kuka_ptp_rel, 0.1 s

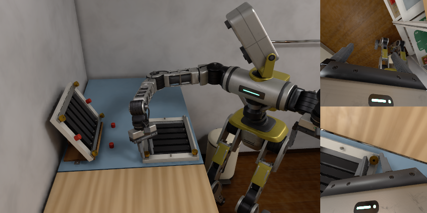R joints 80 48 -77 81 -86 82 -44, 532 -237 51, 7 28 -96, 97 -25 0, 34. L joints 125 75 -91 124 117 -111 50, 300 300 222, 0 0 -100, -7 -100 0, 110. Torso joints 326. Base. Camera 1129 361 818, -64 -56 -53, -66 75 0

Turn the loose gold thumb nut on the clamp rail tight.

R: PTP_REL {A1 0.81, A2 -0.87, A3 -0.81, A4 -0.24, A5 -1.22, A6 1.34, A7 0.87}
R: GRIP(38.7)
